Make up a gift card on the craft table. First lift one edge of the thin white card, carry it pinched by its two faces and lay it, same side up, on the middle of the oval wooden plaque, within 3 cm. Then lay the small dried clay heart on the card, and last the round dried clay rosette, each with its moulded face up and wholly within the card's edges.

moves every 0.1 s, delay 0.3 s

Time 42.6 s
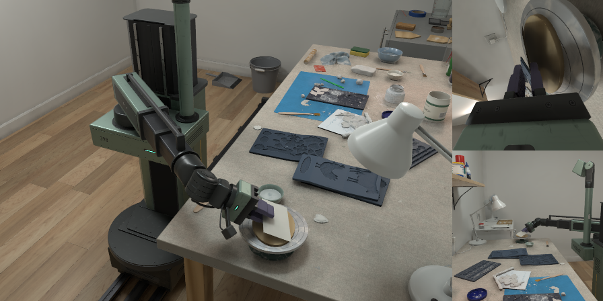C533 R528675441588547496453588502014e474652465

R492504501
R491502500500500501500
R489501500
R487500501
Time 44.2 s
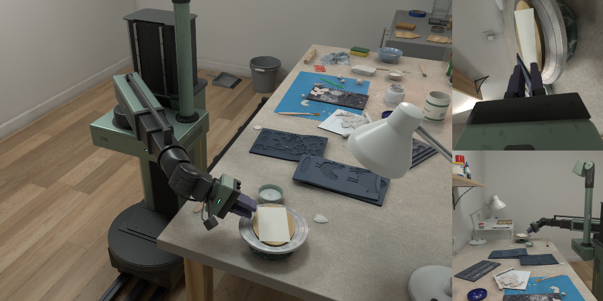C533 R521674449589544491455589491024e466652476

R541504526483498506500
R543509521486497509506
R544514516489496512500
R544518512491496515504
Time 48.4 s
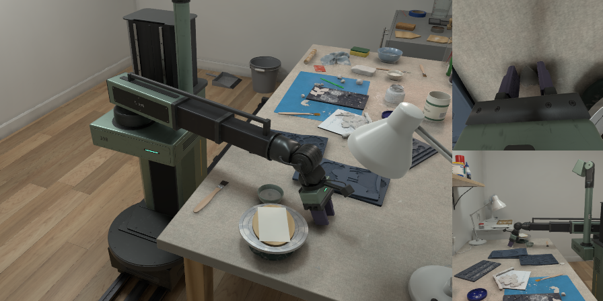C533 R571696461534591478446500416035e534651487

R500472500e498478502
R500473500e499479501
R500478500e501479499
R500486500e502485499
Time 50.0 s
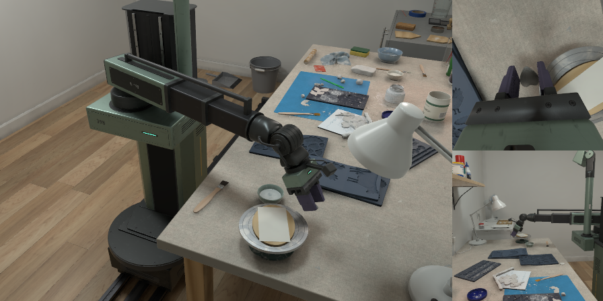C533 R555676450542584466438500422035e516635483

R461499472498508499500
R464498474498507499500
R478504484503504503500
R494511494509502508500
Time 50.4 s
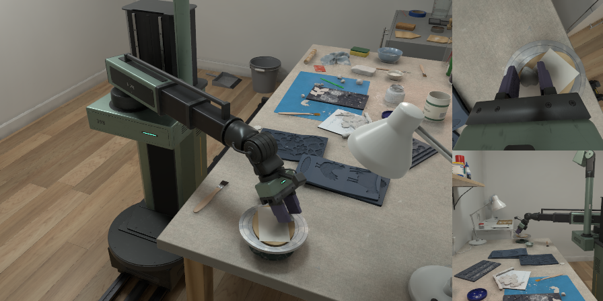C533 R537675437540582459429500430035e501635475

R501512498510501510500
R501509499508500508510
R501505500505500504500
hold
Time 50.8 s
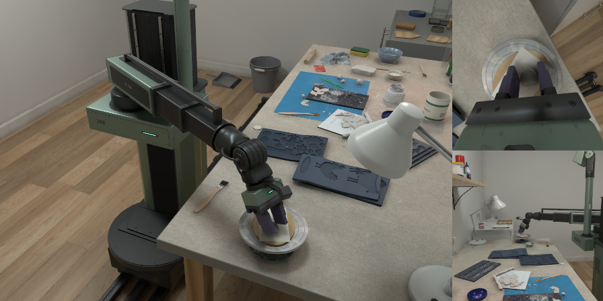C533 R531678432531589466426500433035e501635468

hold
hold
hold
R500498500497500498500
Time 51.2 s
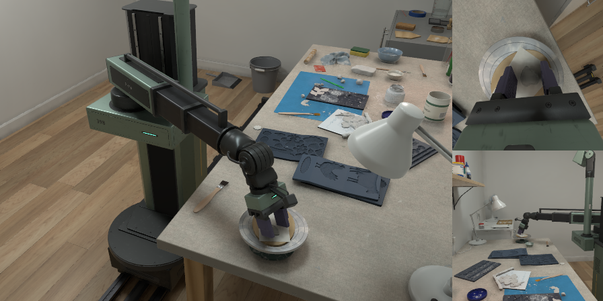C533 R531679432528591470426500433045e502635466

R499494501494500495500
R499491501492500492500
R500490504491500492500
R505491522492500493500
R511492542493500494500
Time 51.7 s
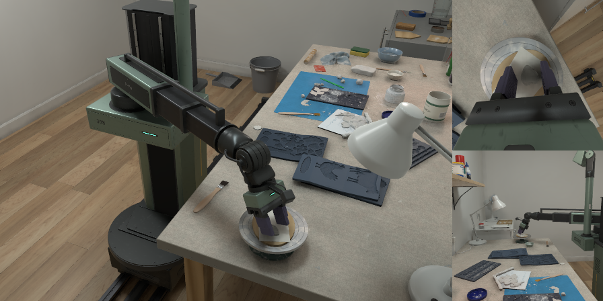C533 R531677432534587463426500433045e499635470

R513493551494500495500
R512493551495500496500
R511493551496500496500
R510495551497500497500
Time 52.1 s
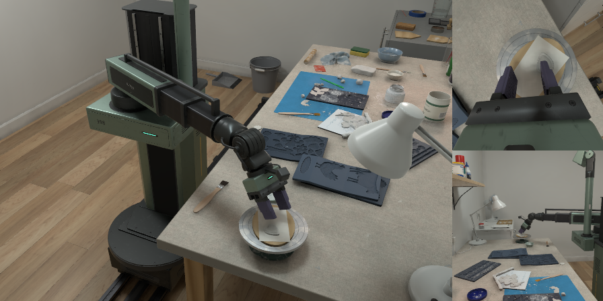C533 R535673448541579454426500433045e498635488

R509497552
R508498552500499499500
R507500552
R506501553500500500500
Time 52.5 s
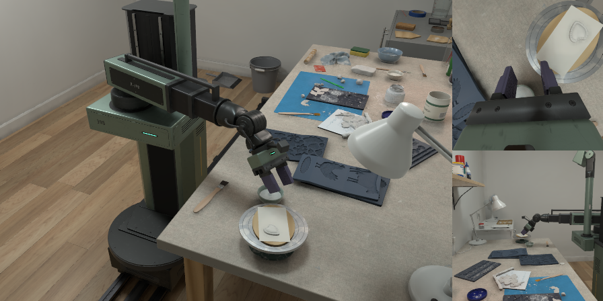C533 R540671474544575450426500433045e498635511

R505501553
R503501553
R502501553
R501501553
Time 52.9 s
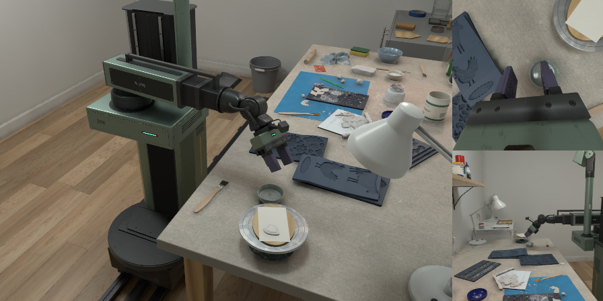C533 R542671495544574450425499433045e498635531

R501501553
R500501549
R500501530
R500501509501500500500
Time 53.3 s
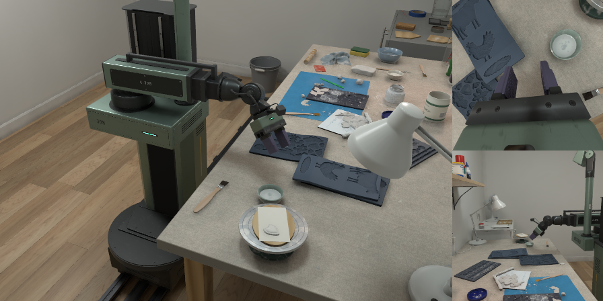C533 R542671521545574450425499433045e497635551

hold
hold
hold
B498500500
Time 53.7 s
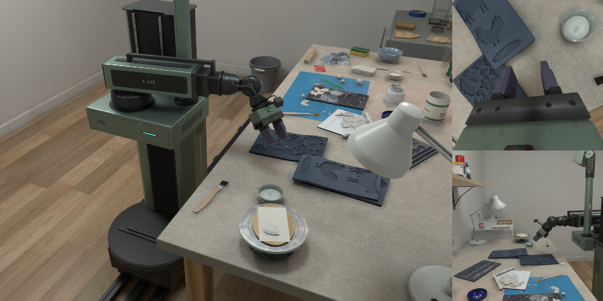C533 R542671526545574450425500433045e496635557

B493500500
B485500500
B477500500
B470500500
B464500500
